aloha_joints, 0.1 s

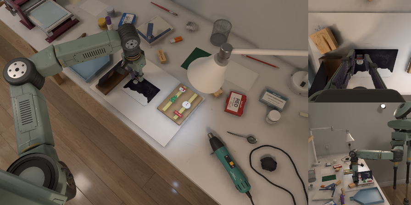R joints -47 98 88 98 83 89 149, 755 -28 796, 3 -1 -100, -36 -93 0, 25. Torso joints 566. Base. Camera 246 -323 1635, 43 19 -88, 34 -94 -4
[-0.814, 1.703, 1.541, 1.712, 1.452, 1.555, 2.606, 0.21, 0.566, 0.000, 0.000, 0.000]

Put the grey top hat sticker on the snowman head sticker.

[-0.816, 1.695, 1.550, 1.716, 1.463, 1.546, 2.605, 0.13, 0.566, 0.000, 0.000, 0.000]
